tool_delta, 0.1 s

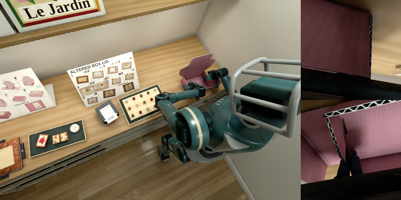R 559 1036 666, -14 93 33, -92 0 -39, 7. L 377 1032 589, -25 74 63, -93 0 -37, 9. Base. Camera 1063, 9 91 40, 100 -9 0

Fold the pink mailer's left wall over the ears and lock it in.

R488499470500499500517 L502501506499492500491 B500500500
